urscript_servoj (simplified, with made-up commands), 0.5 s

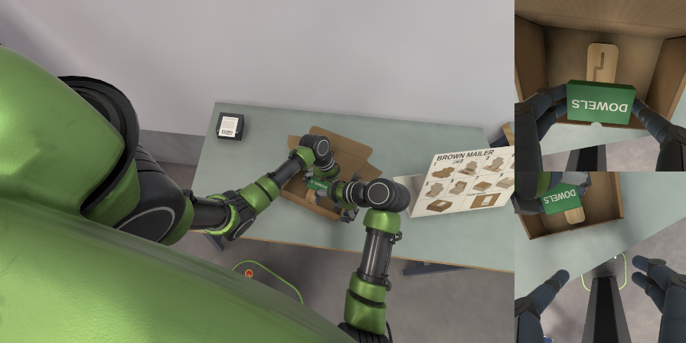R joints -18 -2 117 38 -96 120, 425 -36 240, 2 2 -100, -3 -100 -2, 80, tips 0 -49 146, 12 48 146, -12 48 146. L joints -14 14 78 38 -79 106, 545 34 118, 0 0 -100, 9 -100 0, 73, tips 0 45 145, 12 -45 146, -12 -45 146. Torso joints 783. Base. Camera 87 34 969, 39 25 -89, 53 -85 0
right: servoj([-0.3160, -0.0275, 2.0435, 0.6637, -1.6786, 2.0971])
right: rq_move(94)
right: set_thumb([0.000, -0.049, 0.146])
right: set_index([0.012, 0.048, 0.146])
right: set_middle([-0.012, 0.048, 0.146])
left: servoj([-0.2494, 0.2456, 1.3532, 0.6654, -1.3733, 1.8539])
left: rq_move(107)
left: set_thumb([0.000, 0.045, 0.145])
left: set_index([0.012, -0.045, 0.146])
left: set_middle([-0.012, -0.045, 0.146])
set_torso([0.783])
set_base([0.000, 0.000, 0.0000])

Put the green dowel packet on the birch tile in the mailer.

right: rq_move(93)
left: servoj([-0.2462, 0.2765, 1.1284, 0.7002, -1.2248, 1.7248])
left: rq_move(138)
left: set_thumb([0.000, 0.024, 0.142])
left: set_index([0.012, -0.028, 0.144])
left: set_middle([-0.012, -0.028, 0.145])
set_base([0.000, 0.000, 0.0002])
